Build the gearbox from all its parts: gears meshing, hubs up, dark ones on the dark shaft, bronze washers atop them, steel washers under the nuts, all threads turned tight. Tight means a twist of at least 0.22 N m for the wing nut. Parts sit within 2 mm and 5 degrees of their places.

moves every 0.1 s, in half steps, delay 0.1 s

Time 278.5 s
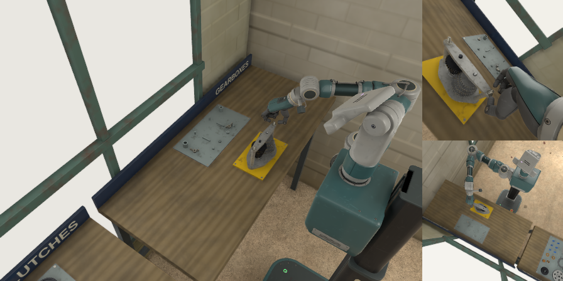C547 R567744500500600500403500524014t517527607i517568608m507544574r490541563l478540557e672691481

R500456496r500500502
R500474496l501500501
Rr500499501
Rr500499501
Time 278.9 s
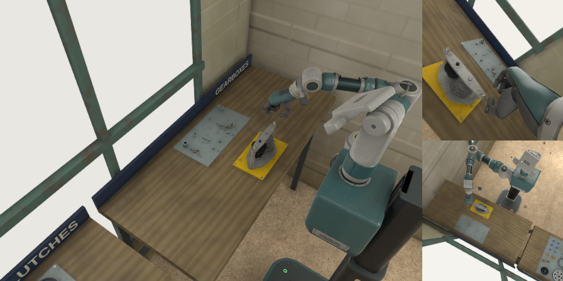C547 R567735500500600500403500524014t517527607i517568608m507544574r490541565l478539559e672691481

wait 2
Rt501499501i500501502
Rt501493508i498508510
Rt502480517i498523517
Rt501470516i499530513
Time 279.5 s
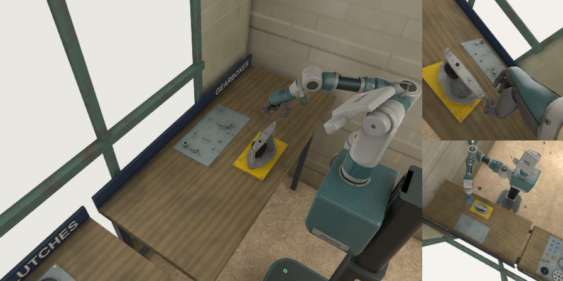C547 R567735500500600500403500524021t518523612i516573615m507544574r490540566l479539559e671691481

Rt498469508i500524505
Rt497481501i500515499
Rt497491498
Ri500503499
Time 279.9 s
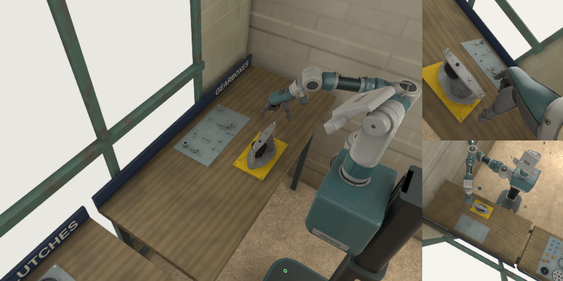C547 R567735500500600500403500524069t516490624i515604624m507544574r490540566l479539559e671691481

hold
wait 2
R498498496t500502501i500498501
R485494494500494500500t500511502i500488502
R467490492500484500500t500516501i500483501
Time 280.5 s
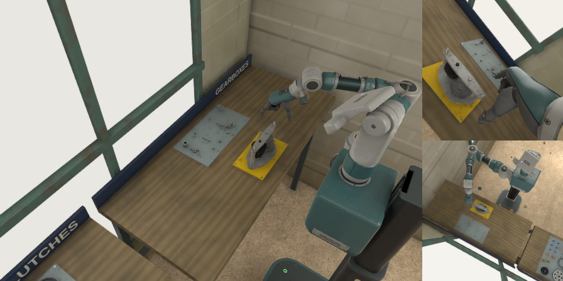C547 R567735500500600500403500524071t515488623i515605624m507544574r490540566l479539559e671691481

R440496487500472500500t500512501i500486501
R417506482500464500500t500507500i500490500
R407516479500460500500i500489500
R407520479500460500500t500502498i500489500
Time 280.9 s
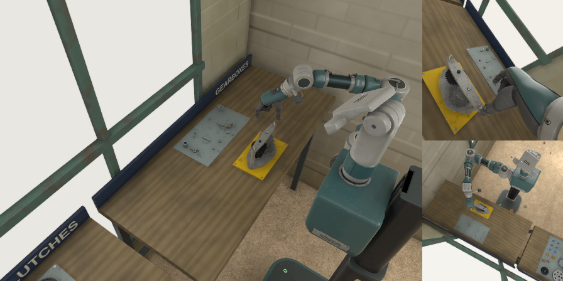C547 R557734498500600500400500508047t515504626i515587626m507544574r490540566l479539559e662693488

R409522479500460500500t500507499i500489500
R411524479500460500500t500510500i500489500
R411524481500458502500t500511500i500494500e401516528
R411526481500458502500t500511500i500495500e400512523
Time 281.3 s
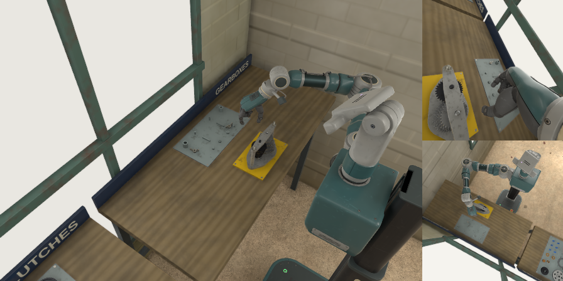C547 R538739495501600499402501479034t515510624i515573626m507544574r490540566l479539559e642696497

R411526479500460502500t500510500
R411528479502460502500t500499500i500497500
R411528481502460500500t501510498i502487497m500500498r500500499l500500499
R413530481500460500500t500502500i500500499m499500500r499500500l500499500
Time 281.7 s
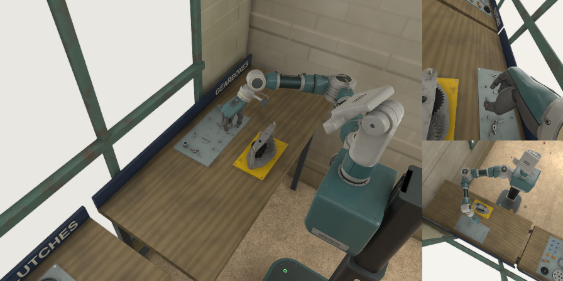C547 R522744492500600499410500456021t515521625i515569626m507544574r490540566l479539559e621699501

R413530481500460500500t500505500
R413534481500460502500i499507501m500500501r500500501l500500501
R413534481502460502500
R415536480502460502500
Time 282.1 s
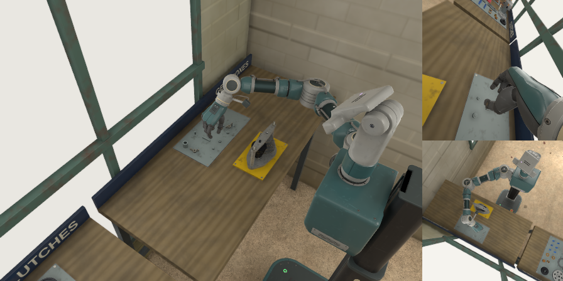C547 R502751489501600499429500430016t515524624i515567625m506544574r490540566l479539559e598704498

R419538482502460502500
R430542485500464500500
R454538490500474500500
R479530495502486500500
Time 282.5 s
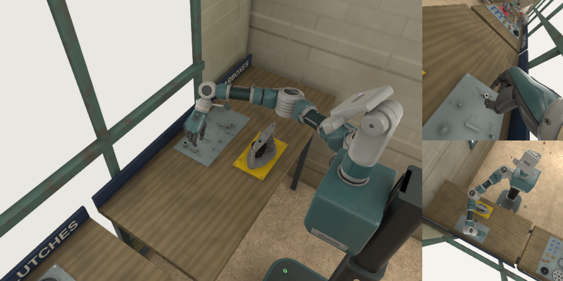C547 R486759485500600499450500413016t515525624i515568625m506544574r490540566l479539560e573708488

R496516499502494502500
hold
hold
hold
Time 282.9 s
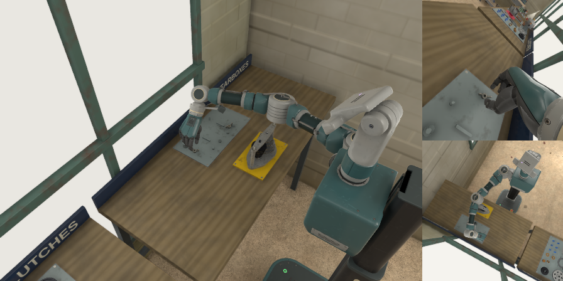C547 R483763485500600500456500410016t515525624i515568625m506544574r490540566l479539560e567709484

hold
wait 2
R502508498
R502518498
R501528496
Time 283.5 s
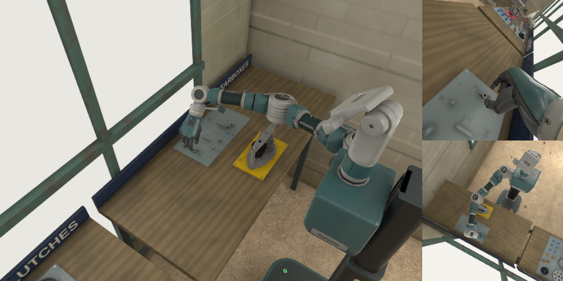C547 R483764485500600500456500410016t515525624i515568625m506544574r490540566l479539560e567709484

R501530496
R501526496
R502518498
R501508496e494496497
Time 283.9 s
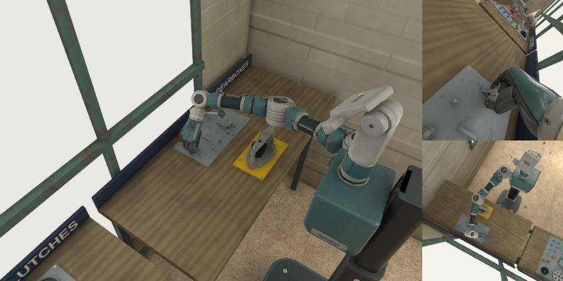C547 R483770485500600500456500410016t515525624i515568625m506544574r490540566l479539560e566712482

Re496494499
hold
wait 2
Rt500506500i500497500
hold
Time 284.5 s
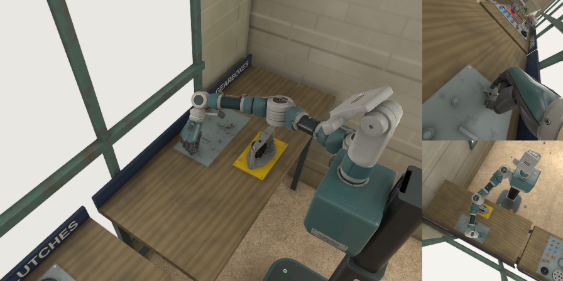C547 R483771485500600500456500410016t515525624i515568625m506544574r490540566l479539560e566712482

Ri500496500
Rt500505500i500496500
hold
Rt500504500i500496500
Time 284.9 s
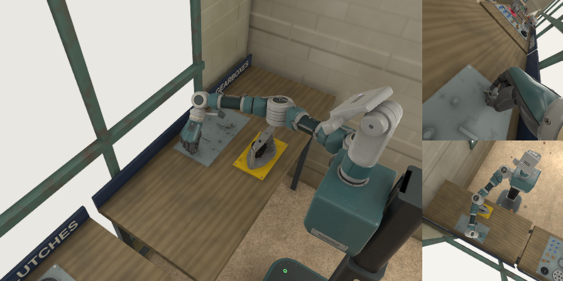C547 R483771485500600500456500410008t515531624i516564625m506544574r490540566l479539560e566712482

Rt499505500i500496500
Ri500496500
Rt500503499i500498499
Rt501507498i501494498m500500498r500500498l500500498
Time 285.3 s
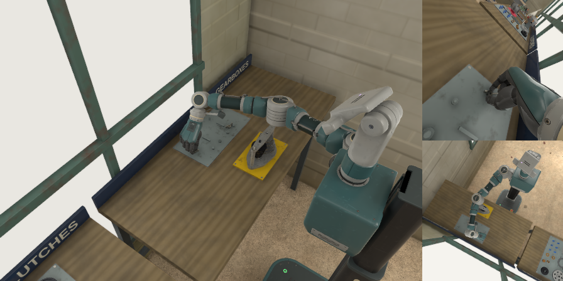C547 R483771485500600500456500410003t515534625i515562626m506544574r490540566l479539560e566712482

Rt502511496i502490496m500500497r500500497l501500497
Ri502490497
Rt502512496i502489497m500500497r500500497l501501497
Rm500500497r500500497
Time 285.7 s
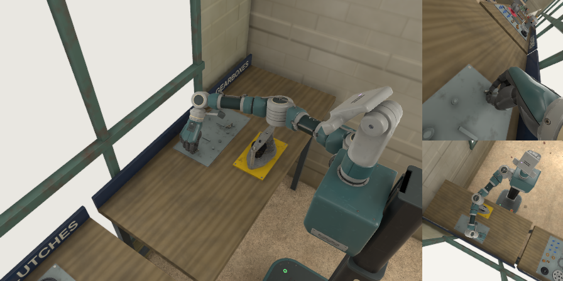C547 R483771485500600500456500410002t515536624i516561625m506544572r490540564l479539557e566712482

Rt501511497m500500497r500500497l500500498
Rm500500497r500500497l500500498
hold
R502496498m500500497r500501497l500501498
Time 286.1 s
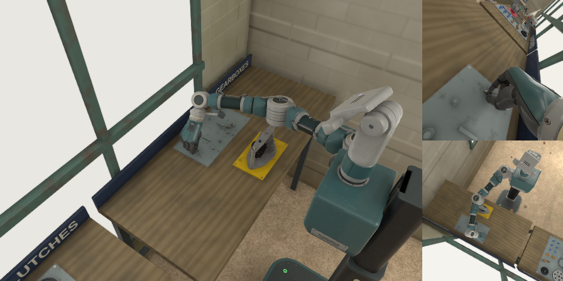C547 R483771485500600500456500410002t515536624i516561625m507544568r490540560l479540555e566712482

R502486498
R504470498t502511496m500500497l500501498
R517454492500504500500m500500497r499501498
R534442486500508500500
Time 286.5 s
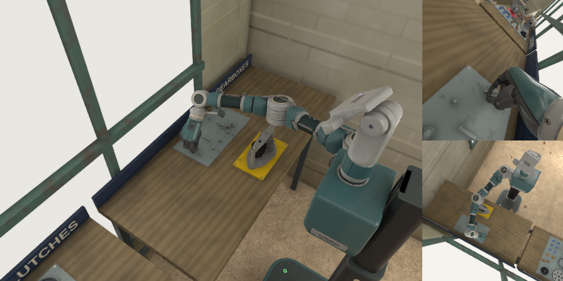C547 R483768485500600500456500410002t515536624i516561625m507544565r490541558l478541552e567711483

R560436478500510500500
R579434472500512500500m500501499r500502499l500501499
R593438466500514500500e609478551
R594440464500514500500e606472541
